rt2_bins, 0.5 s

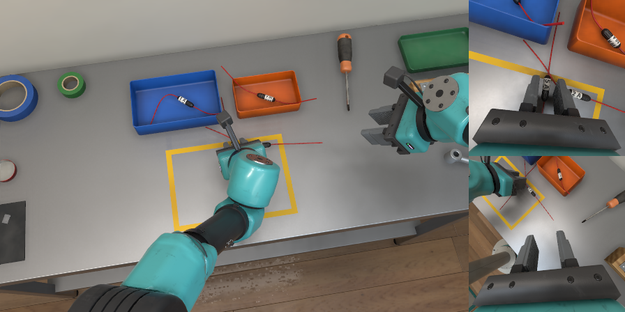R 695 -263 190, 35 50 -79, 82 -58 -1, 34. L 761 -11 21, 63 6 -78, 11 -99 0, 26. Camera 422 49 910, 34 -6 -94, -17 -99 0

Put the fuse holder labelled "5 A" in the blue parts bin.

0 128 128 128 128 128 128 164 128 128 129 128 128 128 254
